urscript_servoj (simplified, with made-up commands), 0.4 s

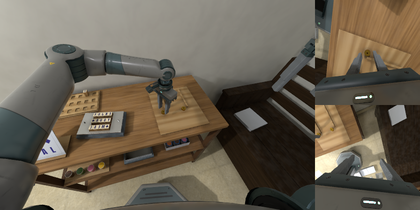R joints 123 81 -90 121 -67 116 -118, 389 -472 332, 0 0 -100, -29 -96 0, 100. L joints 91 7 -103 93 90 -77 34, 561 -69 49, 0 0 -100, 79 62 0, 44. Torso joints 668. Base. Camera 132 -8 589, 65 -4 -76, -6 -100 0
right: servoj([2.1519, 1.4157, -1.5628, 2.1054, -1.1712, 2.0173, -2.0667])
right: rq_move(55)
left: servoj([1.5907, 0.1194, -1.7967, 1.6175, 1.5757, -1.3419, 0.5910])
left: rq_move(168)
set_torso([0.668])
set_base([0.000, 0.000, 0.0000])

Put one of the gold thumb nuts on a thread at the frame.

right: servoj([2.1525, 1.4161, -1.5615, 2.1030, -1.1693, 2.0164, -2.0682])
left: servoj([1.5707, 0.1109, -1.8066, 1.6005, 1.5603, -1.3318, 0.4949])
left: rq_move(178)
set_base([0.000, 0.000, 0.0002])
